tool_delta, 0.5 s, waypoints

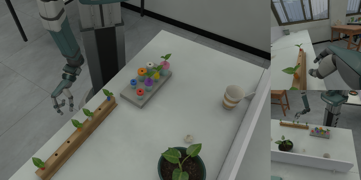R -309 821 577, 31 66 -68, -91 1 -42, 14, tips 15 26 124, 15 68 125, 6 43 74. Base. Camera 938, 0 76 65, 100 0 0

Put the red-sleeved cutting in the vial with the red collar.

R538604560499499501501t501500500i500500500m500500500 B500500500
